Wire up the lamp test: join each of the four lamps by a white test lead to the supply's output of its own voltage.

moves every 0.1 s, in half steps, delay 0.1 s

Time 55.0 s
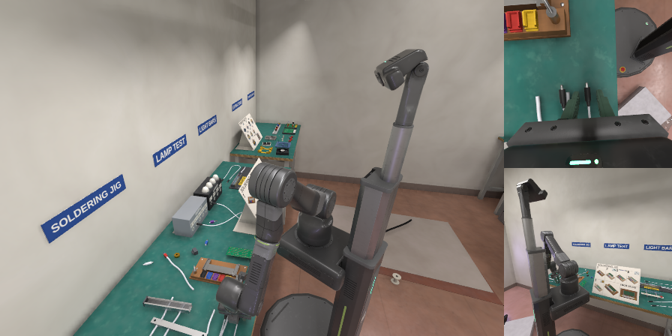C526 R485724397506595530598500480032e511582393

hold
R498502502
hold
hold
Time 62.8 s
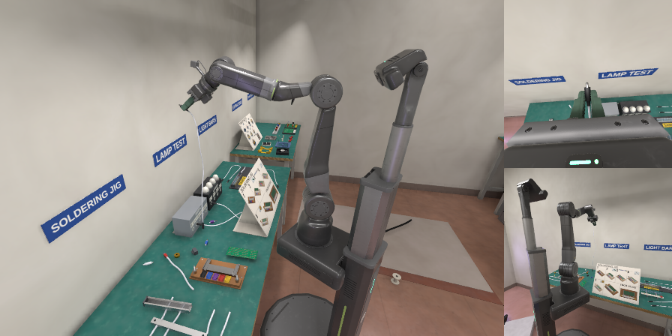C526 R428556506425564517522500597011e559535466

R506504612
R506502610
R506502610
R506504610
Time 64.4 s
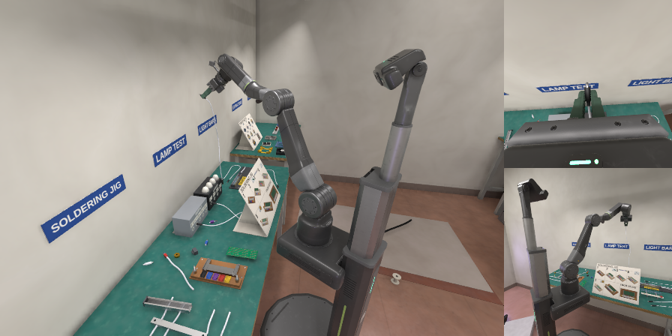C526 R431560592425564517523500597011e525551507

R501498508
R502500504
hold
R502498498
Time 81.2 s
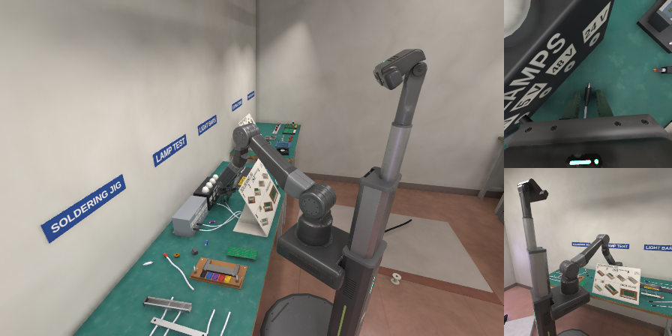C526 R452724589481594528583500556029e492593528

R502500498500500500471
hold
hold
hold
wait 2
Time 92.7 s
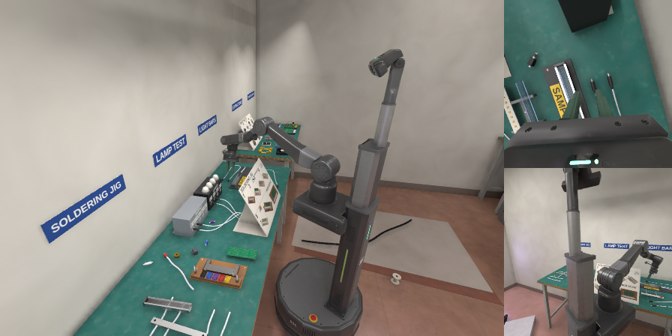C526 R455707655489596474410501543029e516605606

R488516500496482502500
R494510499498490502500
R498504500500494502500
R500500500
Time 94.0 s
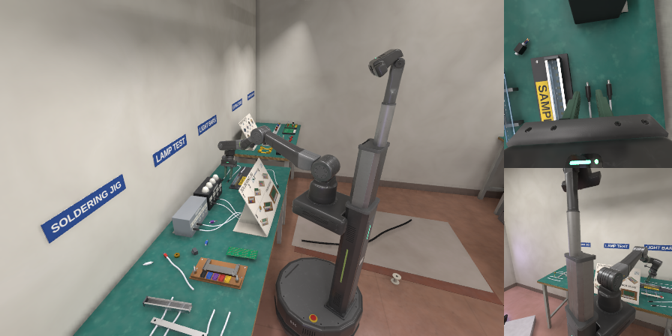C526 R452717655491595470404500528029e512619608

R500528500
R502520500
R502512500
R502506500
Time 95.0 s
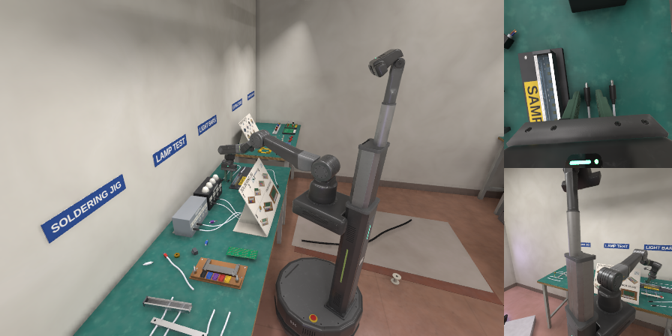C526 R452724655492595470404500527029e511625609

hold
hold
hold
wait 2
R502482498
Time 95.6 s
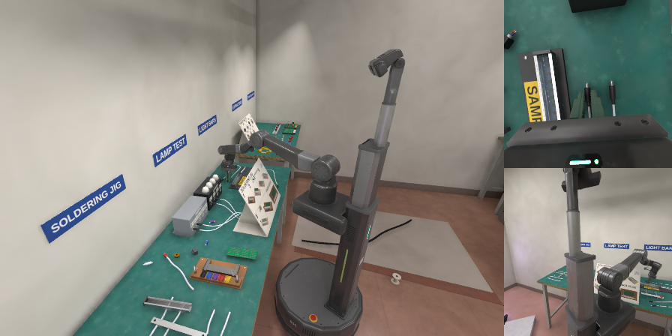C526 R452724655492595470404500527011e511625609

R502462498
R502434500502502500500
R500416500502508500500
R498398502504516501500
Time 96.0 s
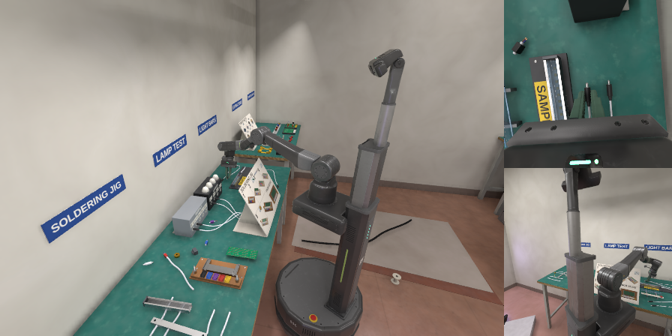C526 R452715655491595471404500529011e511619608

R498390502506522501500
R496384502508530503500
R494386503510538503500
R495386505511544505500
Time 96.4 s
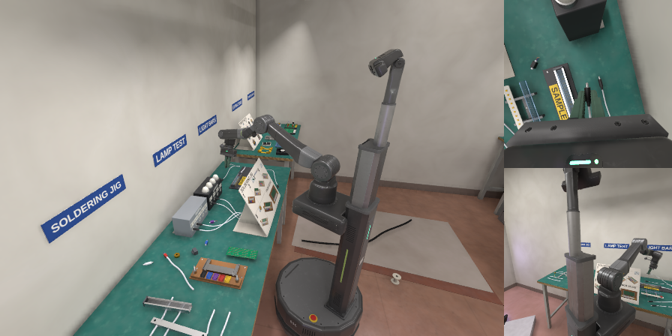C526 R451691655485596478412496547011e516601604

R495386505509544507500
R495384505507544509500
R495384505507544509500
R495384505505544511500
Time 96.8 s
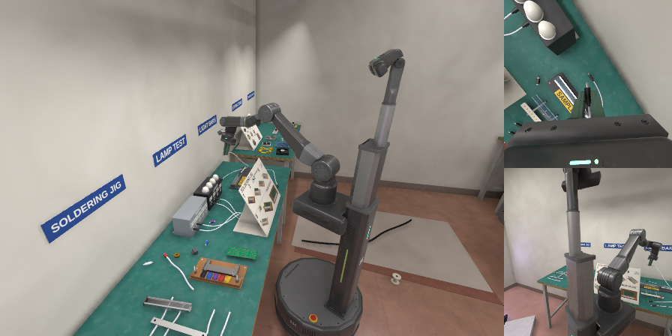C526 R449667657474596491432488572011e523583597

R495384505505544511500
R495384505504544514500
R495384505504542516500
R495384505502542516500
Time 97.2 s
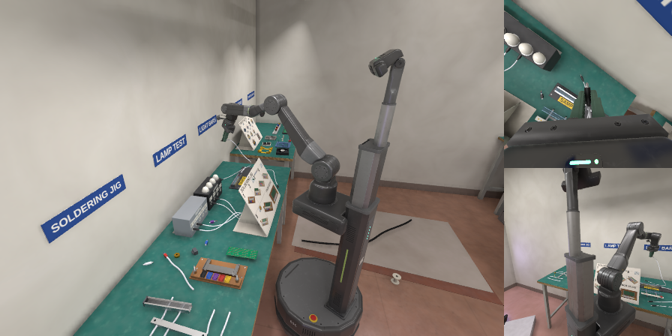C526 R448642658465594505460481590011e530570589

R495384505502542518500
R495384505501542520500
R497384504501542520500
R497384506499540520500
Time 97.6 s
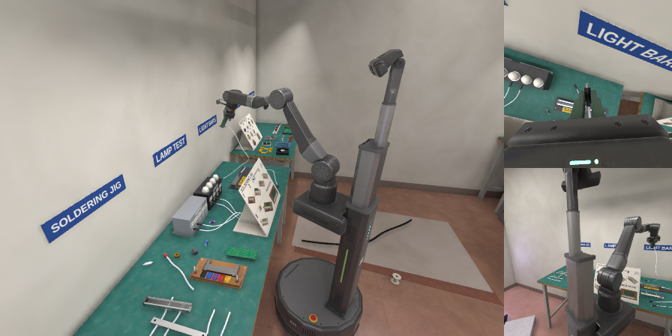C526 R446617659456588518493477597011e536561583

R495382507499540522500
R495384505497538525500
R494382503497538527500
R497382504497538527500
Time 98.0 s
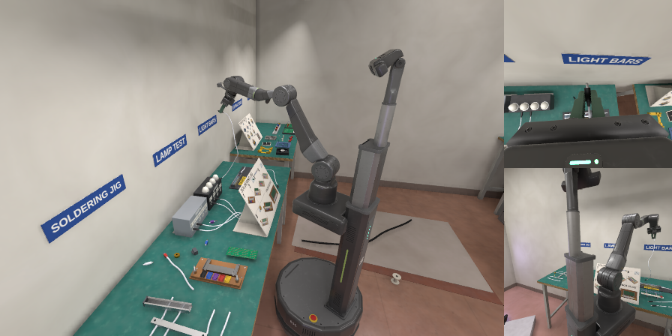C526 R445593660449580530525480595011e540556578

R497382504496536529500
R497390504496532529500
R499400504495530527500
R498418502497524521500
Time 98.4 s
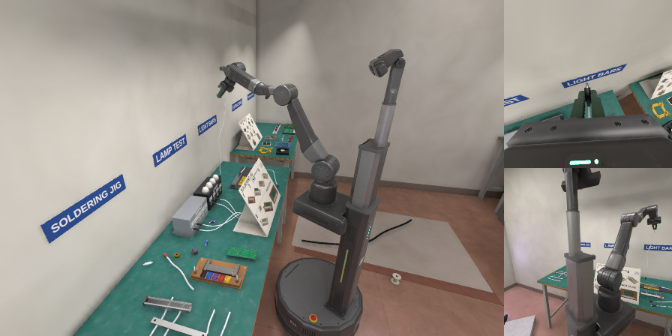C526 R444568662443571542552491585011e541555576

R498438502498516516500
R500460500500510512500
R502474500499506508500
R504484500499504504500
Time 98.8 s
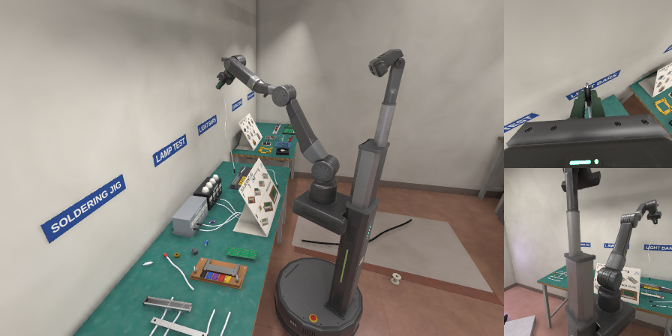C526 R443557662441565548562499579011e540556576

R502492500
hold
hold
hold
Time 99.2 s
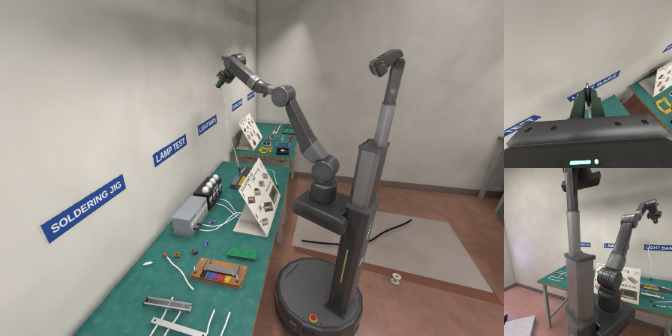C526 R443555662441565548563500578011e539556576

hold
hold
hold
hold
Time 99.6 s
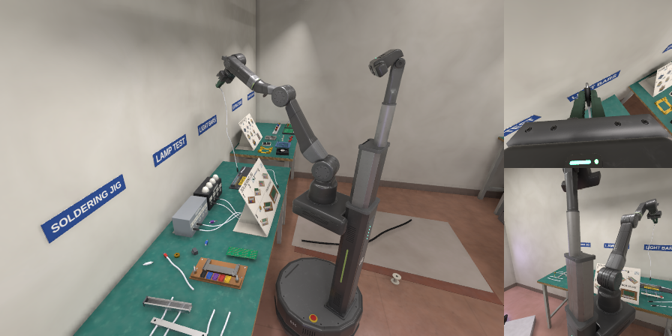C526 R443555662441565548563500578011e539556576

hold
hold
hold
hold
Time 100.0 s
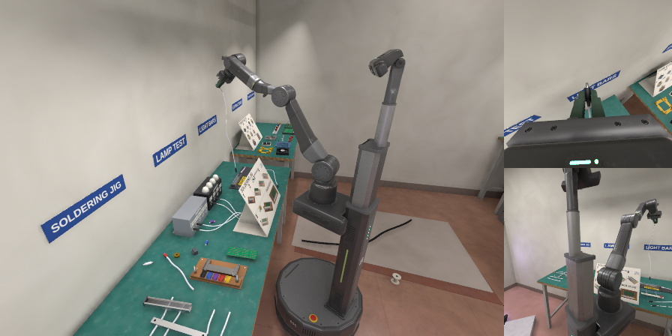C526 R443555662441565548563500578011e539556576

hold
hold
hold
R506498485500494498500
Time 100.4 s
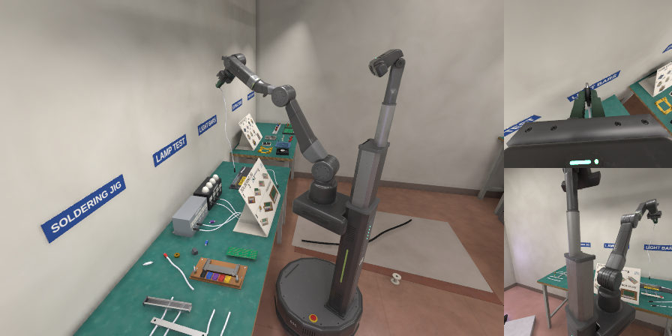C526 R443555662441565548563500578011e539556576

R510498470497488494500
R512496452495480489500
R510500438494474487500
R509502424494470487500
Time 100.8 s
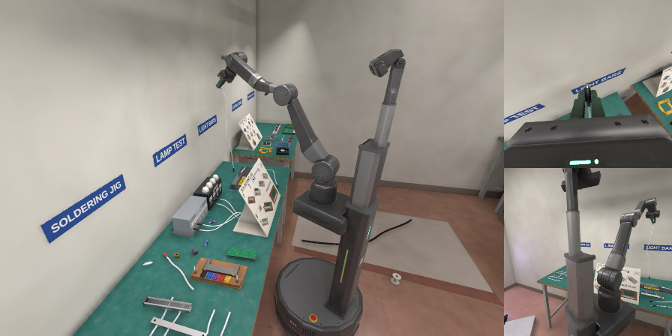C526 R444555655440569540554499584011e541554575

R507500414492470487500
R501502409492472487500
R492506406495474491500
R486508405495480493500
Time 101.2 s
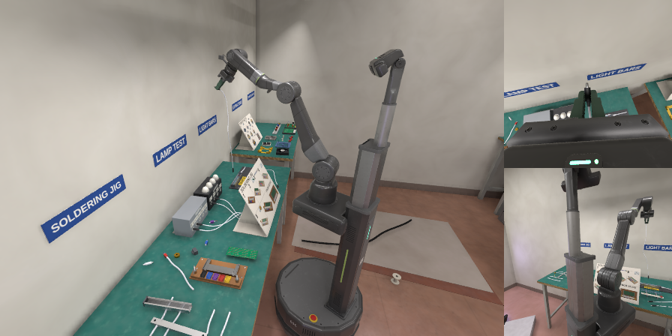C526 R444556637440576524535498594011e544551570

R484506405497484494500
R479508412498490496500
R476508422498494498500
R480508438
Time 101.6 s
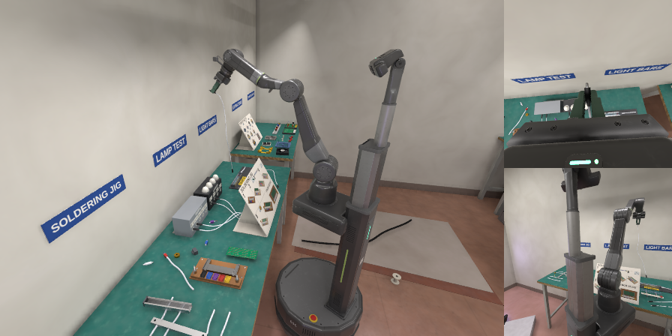C526 R440558617440579516525499597011e547548562

R484506454
R492500471
R496500482
R499500490
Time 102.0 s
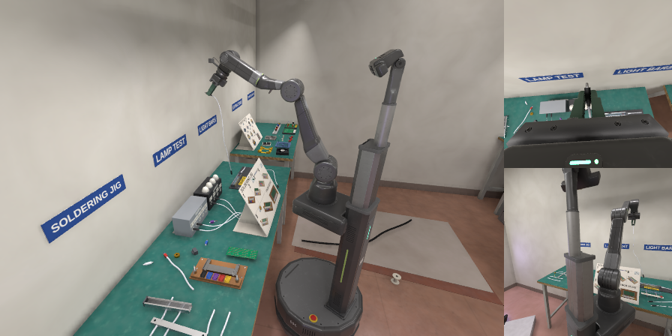C526 R436559609440579515524499597011e547547557

hold
hold
hold
hold
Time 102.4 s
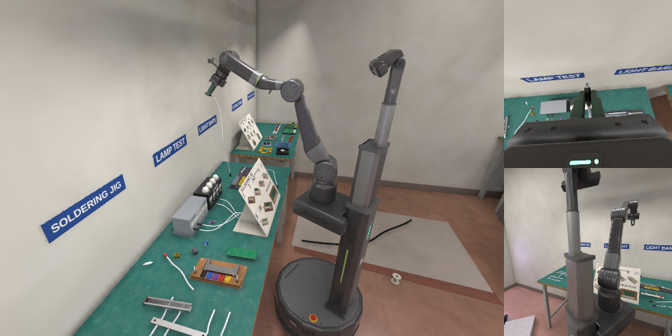C526 R436560608440579515524500597011e547547557

hold
hold
hold
hold
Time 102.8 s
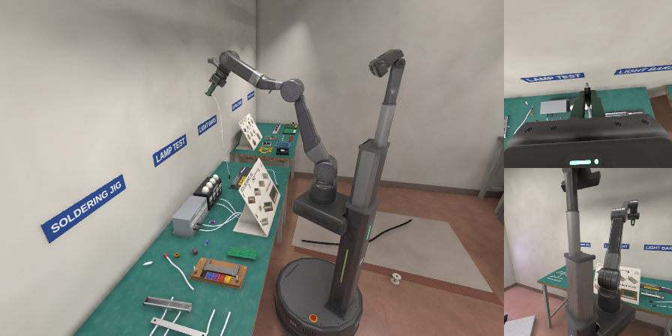C526 R436560608440579515524500597011e547547557

hold
hold
hold
hold
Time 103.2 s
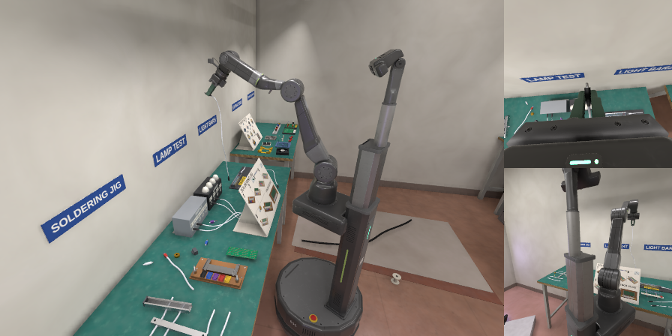C526 R436560608440579515524500597011e547547557

hold
hold
hold
hold
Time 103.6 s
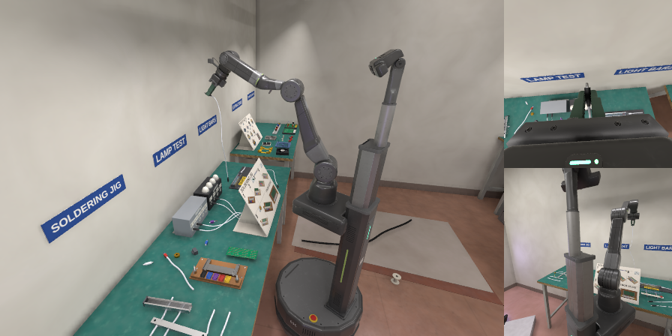C526 R436560608440579515524500597011e547547557

hold
hold
hold
hold
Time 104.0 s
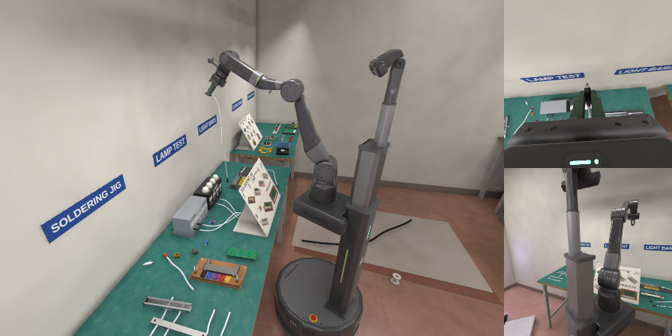C526 R436560608440579515524500597011e547547557

hold
hold
hold
hold
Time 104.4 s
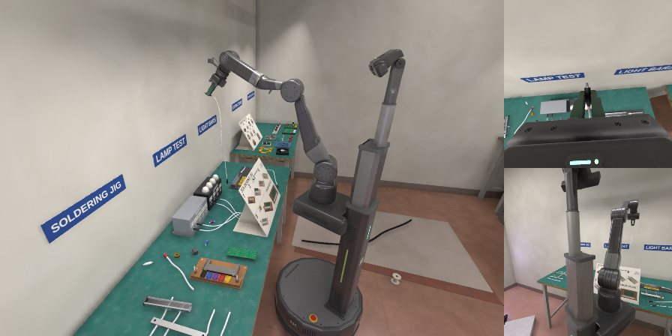C526 R436560608440579515524500597011e547547557

hold
hold
hold
hold
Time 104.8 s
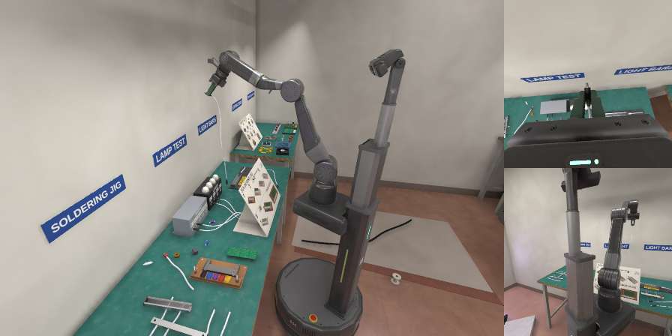C526 R436560608440579515524500597011e547547557

hold
hold
hold
hold
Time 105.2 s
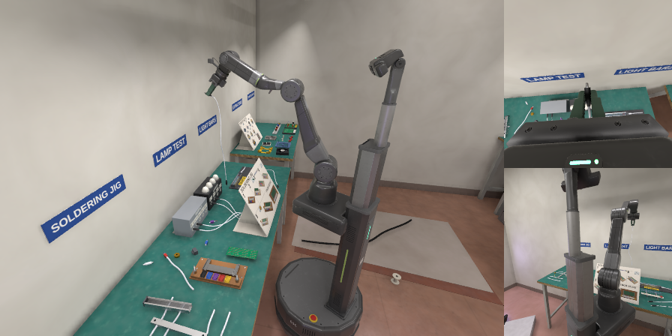C526 R436560608440579515524500597011e547547557

hold
hold
hold
hold
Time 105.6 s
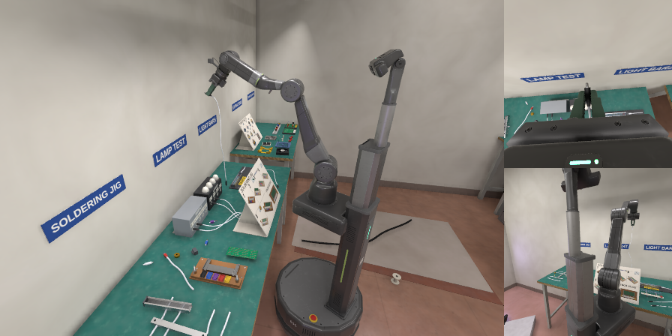C526 R436560608440579515524500597011e547547557

hold
hold
hold
hold
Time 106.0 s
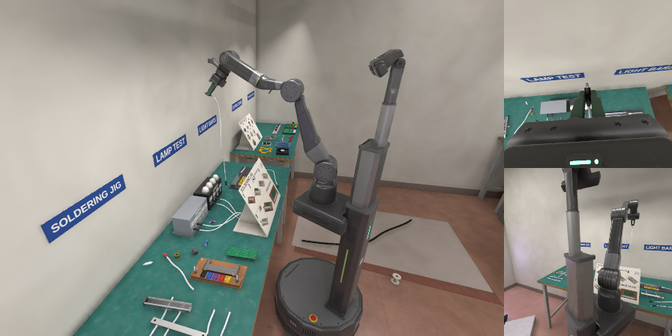C526 R436560608440579515524500597011e547547557

hold
hold
hold
R504500500
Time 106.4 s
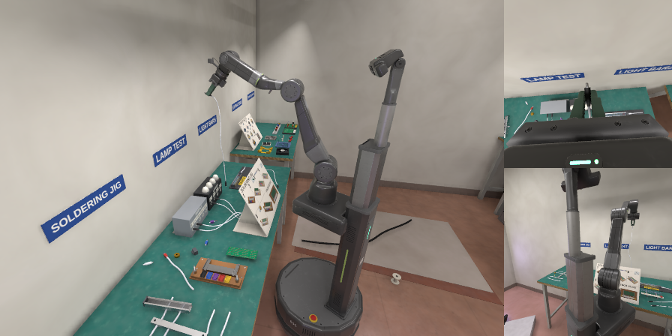C526 R436560608440579515524500597011e547547557

R504514500500498498500
R504534500500498496500
R504560501497500492500
R508580499497500488500
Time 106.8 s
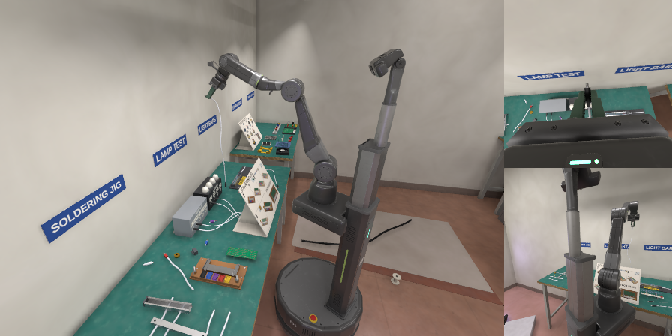C526 R436565608442580514523500597011e547546557

R522594495496500486500
R539598489496500484500
R555596487496500480500
R561596484496500480500
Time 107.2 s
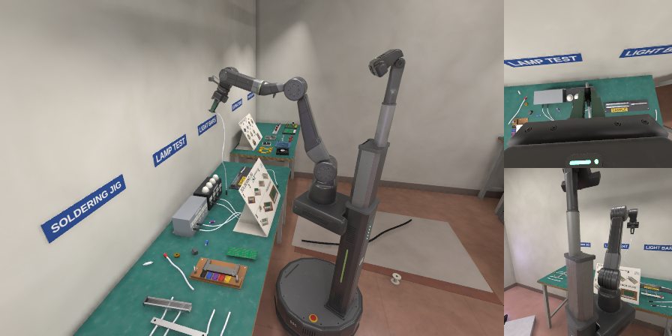C526 R441586607451586512524500597011e550545556

R552600483496500482500
R538602483496500486500
R522606485497500490500
R512608484499500494500
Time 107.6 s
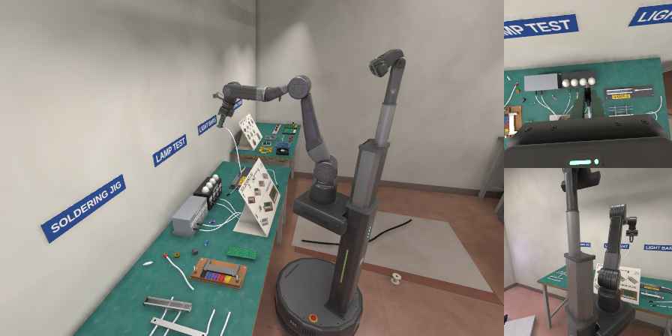C526 R450608603461592509524500597011e554543554

R507608479499500494500
R506606471497500494500
R504604465497500494500
R503602457499500494500
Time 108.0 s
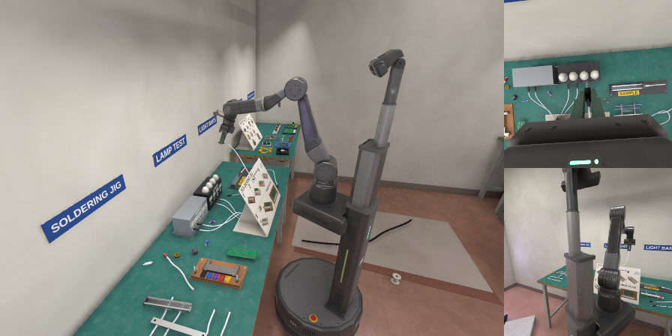C526 R451634597466594508523500597011e549545554

R500598450499500494500
R499594444499498494500
R499588446498500496500
R500582450498500496500
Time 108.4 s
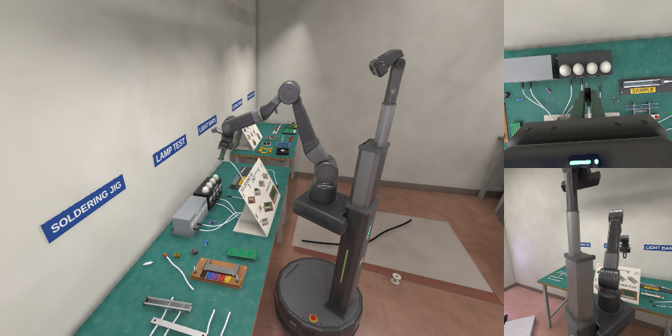C526 R450653587470595507523500597011e542548552

R501564460500500496500
R502548469500500496500
R503530479
R502516488
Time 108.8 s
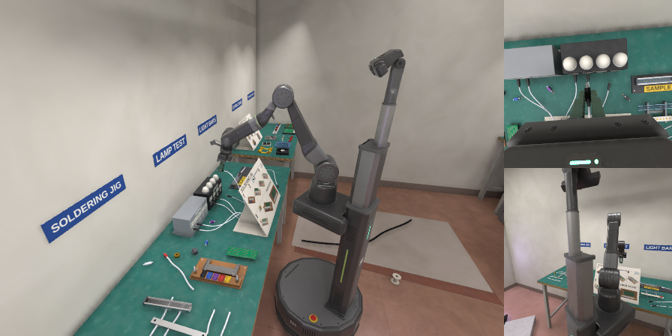C526 R450666579473596507523500597011e535552550

R503508494
R504504498
hold
hold
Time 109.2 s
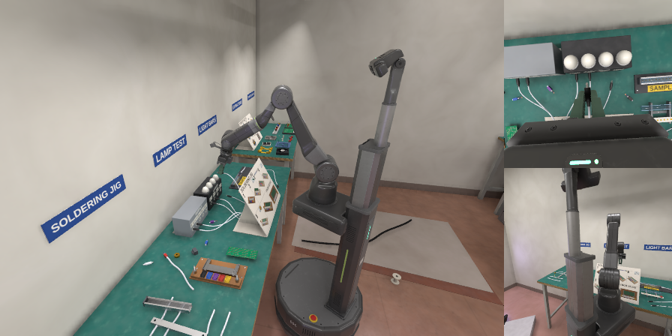C526 R450668578472596507523500597011e534553549

hold
hold
hold
R500510488
R497526476
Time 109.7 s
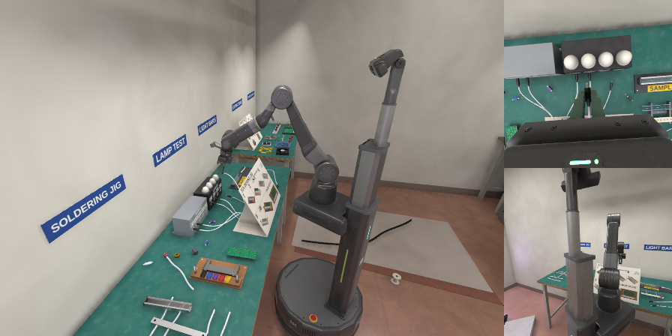C526 R450668578472596507523500597011e534553549

R491544463500500498500
R490556451
R486570439
R486578433
